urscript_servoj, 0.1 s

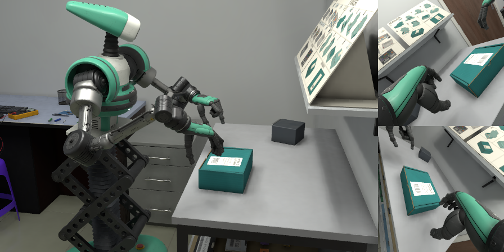R joints 22 54 17 95 85 -86 -40, 495 -420 148, 15 11 -98, 74 64 19, 68, tips 15 5 124, 21 88 126, 4 88 125, -13 88 122, -27 90 109. L joints 52 26 -60 125 9 -73 49, 482 -61 140, 43 -20 -88, -79 40 -47, 37, tips 15 -11 124, 15 -83 126, 7 -44 74, -10 -40 66, -22 -39 60. Torso joints 254. Base. Camera 695 -1634 636, -19 93 -30, 98 20 -1
servoj([0.3851, 0.9437, 0.2935, 1.6568, 1.4781, -1.4955, -0.6914]) # right
rq_move(75) # right
set_thumb([0.015, 0.005, 0.124]) # right
set_index([0.021, 0.088, 0.126]) # right
set_middle([0.004, 0.088, 0.125]) # right
set_ring([-0.013, 0.088, 0.122]) # right
set_little([-0.027, 0.090, 0.109]) # right
servoj([0.9151, 0.4536, -1.0438, 2.1766, 0.1487, -1.2778, 0.8590]) # left
rq_move(156) # left
set_thumb([0.015, -0.011, 0.124]) # left
set_index([0.015, -0.083, 0.126]) # left
set_middle([0.007, -0.044, 0.074]) # left
set_ring([-0.010, -0.040, 0.066]) # left
set_little([-0.022, -0.039, 0.060]) # left
set_torso([0.254])
set_base([0.000, 0.000, 0.0000])

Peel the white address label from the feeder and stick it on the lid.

servoj([0.2841, 0.9374, 0.4438, 1.6522, 1.4165, -1.4286, -0.6154]) # right
set_ring([-0.013, 0.089, 0.122]) # right
set_little([-0.027, 0.091, 0.109]) # right
servoj([1.0275, 0.5471, -0.9175, 2.0615, 0.6092, -1.2498, 0.6142]) # left
set_thumb([0.015, -0.011, 0.125]) # left
set_middle([0.006, -0.044, 0.073]) # left
set_little([-0.021, -0.039, 0.060]) # left
